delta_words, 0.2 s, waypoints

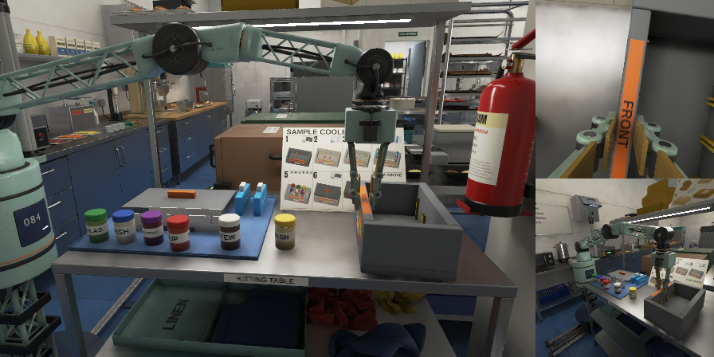R 253 319 875, 0 100 0, 98 0 -19, 24. Base. Camera 1302, 0 28 96, 100 2 0

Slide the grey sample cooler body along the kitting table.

R left 5 down 1 away 7 cw 4 close 13 B500500500
